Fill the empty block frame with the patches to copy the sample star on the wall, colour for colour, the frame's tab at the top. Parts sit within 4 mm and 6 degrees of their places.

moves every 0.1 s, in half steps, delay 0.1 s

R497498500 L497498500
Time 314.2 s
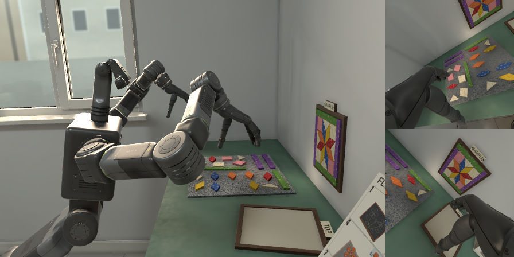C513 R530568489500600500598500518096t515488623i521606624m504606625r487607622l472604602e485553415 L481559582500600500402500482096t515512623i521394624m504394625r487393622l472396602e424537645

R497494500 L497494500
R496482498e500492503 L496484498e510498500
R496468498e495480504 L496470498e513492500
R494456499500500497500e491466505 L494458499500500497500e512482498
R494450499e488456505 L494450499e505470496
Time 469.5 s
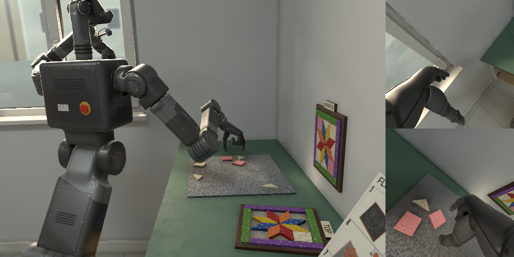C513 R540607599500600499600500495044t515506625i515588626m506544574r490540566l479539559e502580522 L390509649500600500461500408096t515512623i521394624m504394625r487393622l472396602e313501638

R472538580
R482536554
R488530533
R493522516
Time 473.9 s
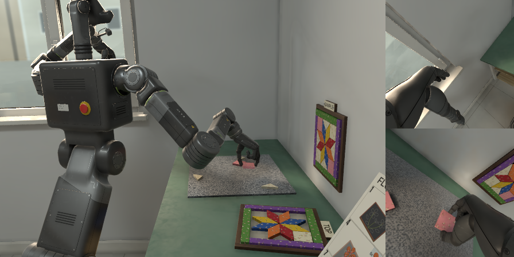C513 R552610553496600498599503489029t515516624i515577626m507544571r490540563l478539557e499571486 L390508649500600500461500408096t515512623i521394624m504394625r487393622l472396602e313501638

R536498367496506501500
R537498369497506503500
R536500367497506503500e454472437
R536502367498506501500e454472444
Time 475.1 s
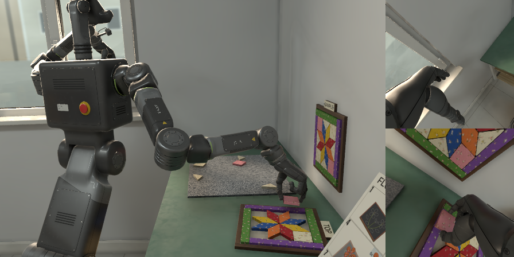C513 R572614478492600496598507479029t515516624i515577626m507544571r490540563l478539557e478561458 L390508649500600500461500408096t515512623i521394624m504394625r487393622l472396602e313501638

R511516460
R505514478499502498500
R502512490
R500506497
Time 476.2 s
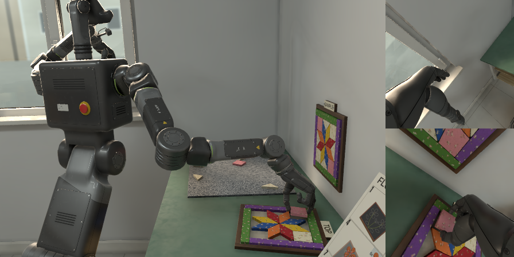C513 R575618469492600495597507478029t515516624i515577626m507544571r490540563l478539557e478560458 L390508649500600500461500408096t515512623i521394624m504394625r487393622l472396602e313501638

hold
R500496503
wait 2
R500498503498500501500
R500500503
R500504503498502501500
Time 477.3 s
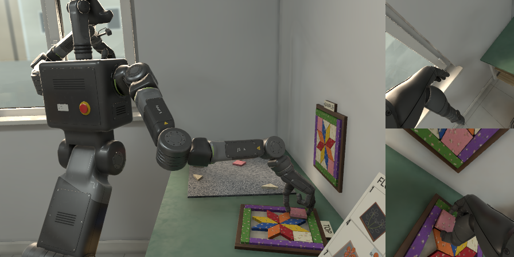C513 R575620470491599495597507477029t515516624i515577626m507544571r490540563l478539557e479561459 L390508649500600500461500408096t515512623i521394624m504394625r487393622l472396602e313501638

R498500501504500492500
R494500499507500489500
R494500499508500488500
R496500501505500491500
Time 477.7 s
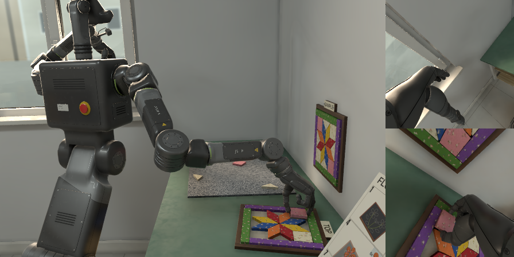C513 R575620470495600497597504477029t515516624i515577626m507544571r490540563l478539557e477562459 L390508649500600500461500408096t515512623i521394624m504394625r487393622l472396602e313501638

hold
R500498503
hold
hold
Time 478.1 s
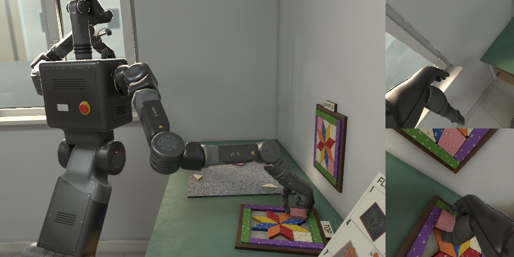C513 R575620470500600499597500477029t515516624i515577626m507544571r490540563l478539557e474564459 L390508649500600500461500408096t515512623i521394624m504394625r487393622l472396602e313501638

Rt500502500i500498500
R498500501t501500500i500500501
Rt500499500i500501500
R498498501t500498500i500502500
R500494503t500498500i500503499
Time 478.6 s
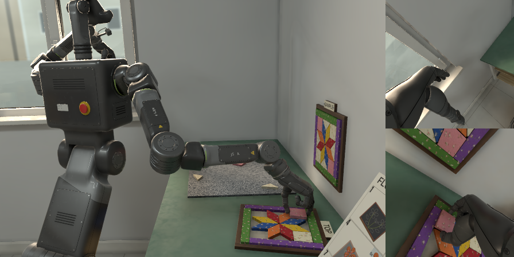C513 R574620470500600499597500477031t515515624i515578626m507544571r490540563l478539557e474564459 L390508649500600500461500408096t515512623i521394624m504394625r487393622l472396602e313501638

R498488504t500497500i500504500
R495472512500496500500t500492500i500509500m500500501r500500501l500500501
R485460525500492500500i500508500m500500502r500500502
R465458562500480500500m500500503l500500502
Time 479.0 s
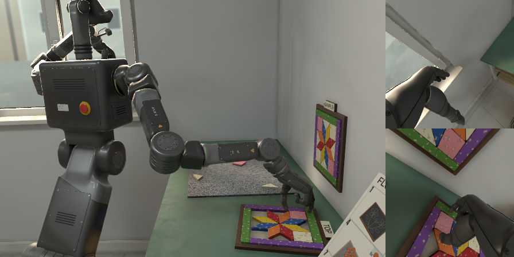C513 R574617471499600499598500478039t515510624i515584626m507544571r490540564l478539558e474563458 L390508649500600500461500408096t515512623i521394624m504394625r487393622l472396602e313501638

R445466594500470500500r500500502e465516498
R432474615500464500500l501500501e461524506
R431480621500464500500
R430484622500462500500
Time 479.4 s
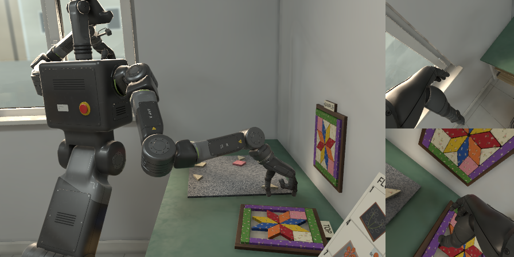C513 R564611489500600499600500497045t515506624i515588626m507544574r490540566l479539559e468565457 L390508649500600500461500408096t515512623i521394624m504394625r487393622l472396602e313501638

R430490622501462502500
R430492622501460502500
R431492621501462502500
R430494622501462502500
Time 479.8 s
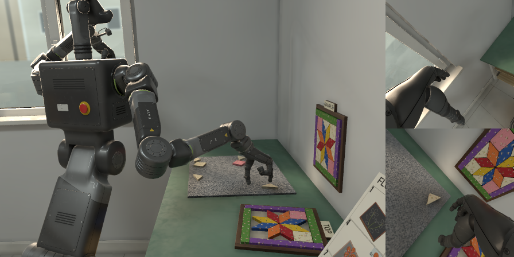C513 R549609514500600499597500526045t515506624i515588626m507544574r490540566l479539559e465567458 L390508649500600500461500408096t515512623i521394624m504394625r487393622l472396602e313501638

R430494622501462502500
R430498622501462502500e530508514
R430498622500462500500e536510519
R431500621501462502500e544516529
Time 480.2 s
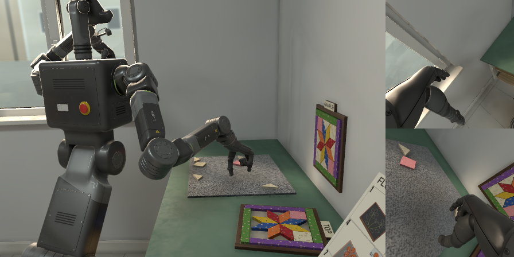C513 R536609535500600499589500546045t515506624i515588626m507544574r490540566l479539559e468568460 L390508649500600500461500408096t515512623i521394624m504394625r487393622l472396602e313501638

R433500620501462502500
R430502620501462502500
R430502620500462500500
R430504620500462500500
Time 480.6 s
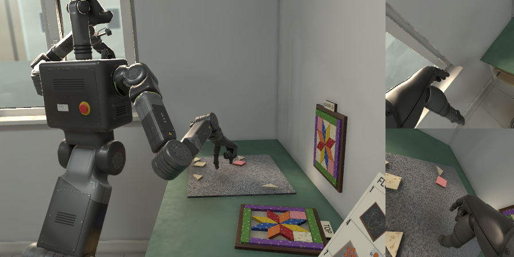C513 R523609558500600499574500567045t515506624i515588626m507544574r490540566l479539559e477572467 L390508649500600500461500408096t515512623i521394624m504394625r487393622l472396602e313501638

R431508621501462502500
R431512621501462502500
R433514617501462502500
R442516599501468502500
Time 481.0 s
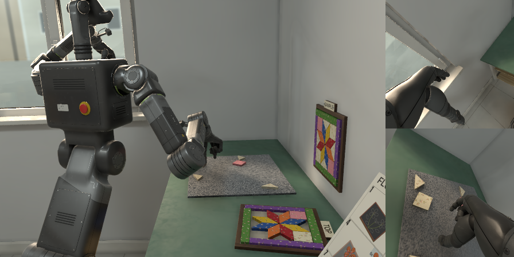C513 R508611584500600499552501585045t515506624i515588626m507544574r490540566l479539559e489580487 L390508649500600500461500408096t515512623i521394624m504394625r487393622l472396602e313501638

R452518581501474502500
R464520558503482500500
R478520539503488500500
R487516521501492502500
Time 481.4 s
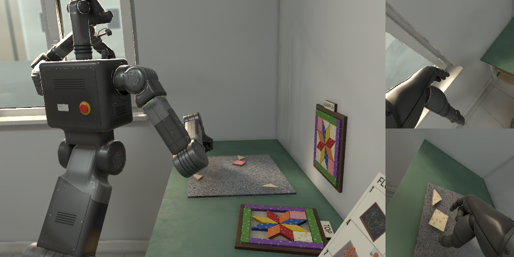C513 R501615596500600499541500591045t515506624i515588626m507544574r490540566l479539559e491583496 L390509649500600500461500408096t515512623i521394624m504394625r487393622l472396602e313501638

R493512511
hold
hold
R500500500
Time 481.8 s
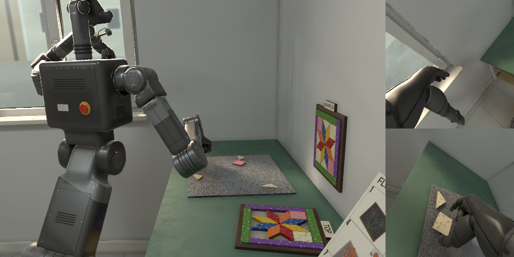C513 R500617598500600500538500592045t515506624i515588626m507544574r490540566l479539559e490584498 L390509649500600500461500408096t515512623i521394624m504394625r487393622l472396602e313501638

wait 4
R502500499
hold
hold
hold
R500508497t500506501i500496500
R502516496500502497500
R500522497t500505500i500496500
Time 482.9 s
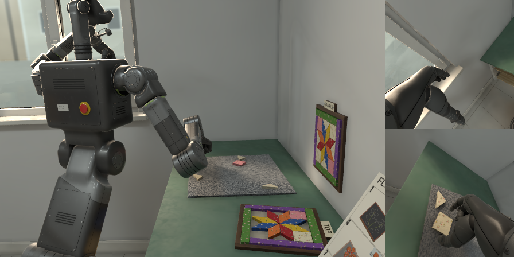C513 R500618597500600500538500592043t515507624i515587626m507544574r490540566l479539559e490584498 L390509649500600500461500408096t515512623i521394624m504394625r487393622l472396602e313501638

R500520500500500500500t500503500i500496500
R500512500i500496500
Rt500503500i500495500
Rt500503500i500495500
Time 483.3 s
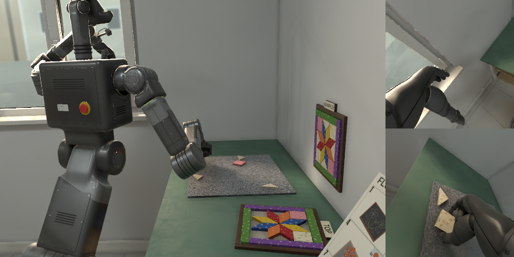C513 R500622597500600500538500592035t515512625i515581626m507544574r490540566l479539559e488585497 L390509649500600500461500408096t515512623i521394624m504394625r487393622l472396602e313501638

Rt500504500i500495500
Rt500504500i500494500
Rt500499500i500499500
Rt500502499i500497499m500500499r500500499l500500499
